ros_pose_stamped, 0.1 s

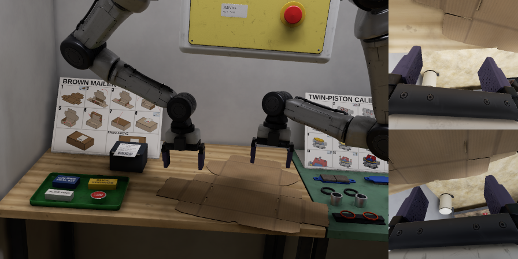R 258 -99 167, -14 2 -99, -11 -99 0, 94. L 221 157 148, -1 -9 -100, -11 -99 9, 94. Base. Camera -939 39 664, 94 8 -33, 10 -99 6
right_pose: {position: {x: 0.2580, y: -0.0991, z: 0.1674}, orientation: {x: -0.996, y: 0.053, z: 0.072, w: 0.005}}
right_gripper: {position: 0.0940}
left_pose: {position: {x: 0.2214, y: 0.1573, z: 0.1481}, orientation: {x: 0.998, y: -0.053, z: -0.004, w: 0.044}}
left_gripper: {position: 0.0940}
base: {forward: 0.0000, left: 0.0000, turn_left: 0.000}

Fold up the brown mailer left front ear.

right_pose: {position: {x: 0.2593, y: -0.0990, z: 0.1677}, orientation: {x: -0.996, y: 0.053, z: 0.071, w: 0.005}}
left_pose: {position: {x: 0.2226, y: 0.1573, z: 0.1484}, orientation: {x: 0.998, y: -0.053, z: -0.003, w: 0.043}}
base: {forward: -0.0002, left: 0.0082, turn_left: -0.038}
